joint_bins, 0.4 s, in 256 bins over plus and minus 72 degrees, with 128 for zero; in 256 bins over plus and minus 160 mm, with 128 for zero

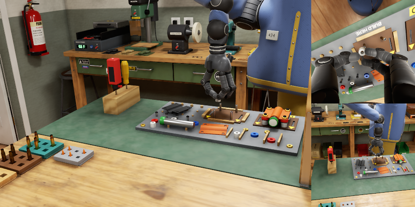R joints 124 22 -116 130 -61 15 108, 549 -31 75, 1 0 -100, 6 100 0, 6, tips 0 -19 159, 15 13 161, -15 6 158. Torso joints 634. Camera 1516 794 515, -59 -74 -34, -77 64 -6

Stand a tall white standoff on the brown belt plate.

127 127 129 129 128 127 132 0 128 128 128 128 128 128 128 128 128 128
